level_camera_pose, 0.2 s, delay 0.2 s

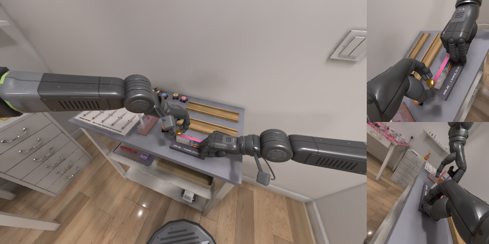R 87 415 242, -39 91 14, -85 -42 32, 0, tips 15 44 122, 24 51 125, 5 50 125, -10 42 59, -22 41 54. L -14 359 308, 0 100 0, -79 0 -62, 27, tips 15 -25 125, 24 -67 126, 6 -67 125, -10 -40 66, -21 -39 60. Base. Head -8 38. Camera 447, 1 71 71, 100 -2 0
R522604310461591514415458532000t500500500i500500500m500500500r500500500l500500500 L497590327500600500421500438027t500500500i500500500m500500500r500500500l500500500 B500500500 E500500

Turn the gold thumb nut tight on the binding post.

Rt500499500i500499500m500499500l501500500 L497590327500600500488500401027t500501500i500501500
